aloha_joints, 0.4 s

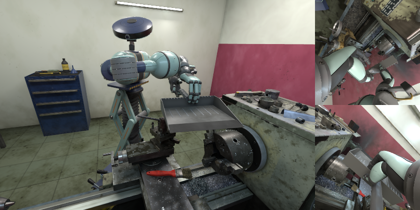R joints 104 42 -96 114 46 -117 105, 574 -269 350, 22 -32 -92, 63 -68 38, 0, tips 16 38 123, 21 50 125, 5 49 123, -12 47 122. L joints 83 26 -85 129 29 -51 -118, 465 -139 368, 49 -83 27, -15 23 96, 35, tips 15 -22 124, 24 -72 125, 7 -72 125, -10 -40 66. Torso joints 501. Camera 687 -883 578, -40 83 -39, 90 44 3
[1.442, 0.449, -1.478, 2.249, 0.505, -0.887, -2.059, 0.37, 0.015, -0.022, 0.124, 0.024, -0.072, 0.125, 0.007, -0.072, 0.125, -0.010, -0.040, 0.066, 1.822, 0.733, -1.668, 1.993, 0.799, -2.036, 1.833, 0.00, 0.016, 0.038, 0.123, 0.021, 0.050, 0.125, 0.005, 0.049, 0.123, -0.012, 0.047, 0.122, 0.501]

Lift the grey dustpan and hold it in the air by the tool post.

[1.413, 0.344, -1.492, 2.167, 0.405, -0.934, -2.042, 0.37, 0.015, -0.021, 0.124, 0.024, -0.072, 0.125, 0.007, -0.071, 0.125, -0.010, -0.040, 0.067, 1.825, 0.728, -1.671, 1.994, 0.796, -2.042, 1.832, 0.00, 0.018, 0.075, 0.102, 0.018, 0.023, 0.109, 0.005, 0.043, 0.120, -0.011, 0.040, 0.118, 0.501]
